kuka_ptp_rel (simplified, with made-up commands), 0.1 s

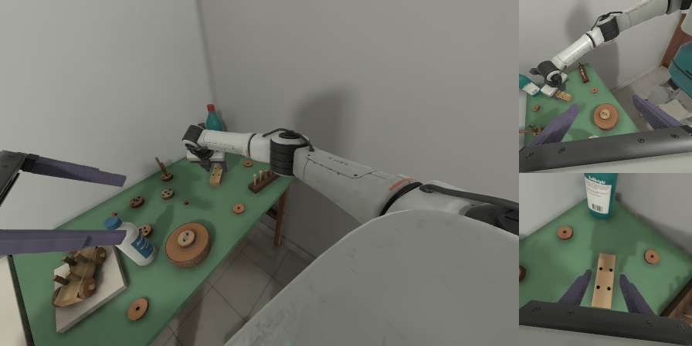R joints 75 14 -82 41 -130 72 72, 715 -257 766, 37 -30 -88, -62 -78 1, 67. L joints 66 34 -41 99 104 -88 141, 448 36 1013, -9 -74 -67, -99 15 -4, 128. Torso joints 288. Base. Head -38 42. Camera 136 -51 1264, 59 -45 -67, -61 -79 0

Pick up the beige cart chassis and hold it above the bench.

R: PTP_REL {A1 -0.44, A2 -0.48, A3 -0.12, A4 -1.09, A5 -0.08, A6 -0.85, A7 -0.19}
